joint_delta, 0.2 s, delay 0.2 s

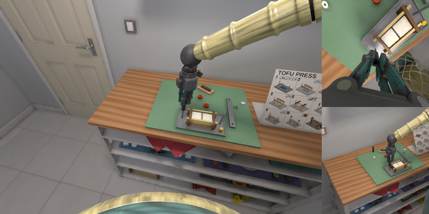R joints 134 23 38 111 -55 -54 -53, 680 -90 158, 0 0 -100, -94 -34 0, 15. Torso joints 648. Base. Camera 131 3 640, 72 3 -70, 5 -100 0

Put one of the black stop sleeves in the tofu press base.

R469488484504469538520485 B500500500
